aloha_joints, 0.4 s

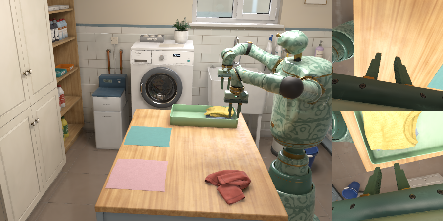R joints 124 56 -108 120 -108 105 -61, 413 -244 203, 0 0 -100, 100 -1 0, 28. L joints 126 55 -110 118 138 -103 0, 424 251 207, 1 -1 -100, 100 -2 1, 28. Torso joints 321. Base. Camera 672 1704 778, 6 -93 -36, -100 -7 1
[2.206, 0.969, -1.926, 2.051, 2.409, -1.804, -0.007, 0.26, 2.169, 0.973, -1.881, 2.096, -1.888, 1.827, -1.064, 0.26, 0.321, 0.000, 0.000, 0.000]

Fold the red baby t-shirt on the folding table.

[2.206, 0.964, -1.926, 2.049, 2.410, -1.804, -0.005, 0.26, 2.169, 0.975, -1.883, 2.094, -1.888, 1.826, -1.068, 0.26, 0.321, 0.001, 0.106, -0.001]
